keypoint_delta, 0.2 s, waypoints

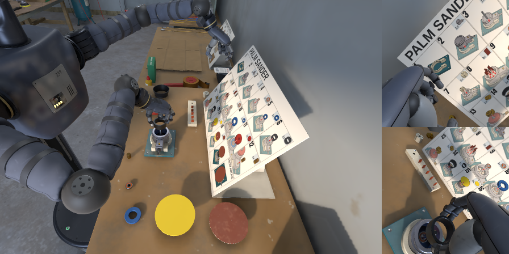R -92 532 563, 0 100 0, 88 0 47, 46, tips 15 15 124, 24 76 126, 6 76 126, -10 42 56, -22 42 51. L 150 383 838, 0 100 0, -98 0 20, 38, tips 15 -10 114, 15 -83 115, 6 -43 74, -10 -41 66, -21 -39 60. Base. Camera 656, 4 70 71, 100 -6 0

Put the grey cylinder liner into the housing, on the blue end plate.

R500502501514499506488499492t501512499i499495499m500494499r500500500l501500500 L500500500t500500500i500500500m500500500l500500500 B500500500
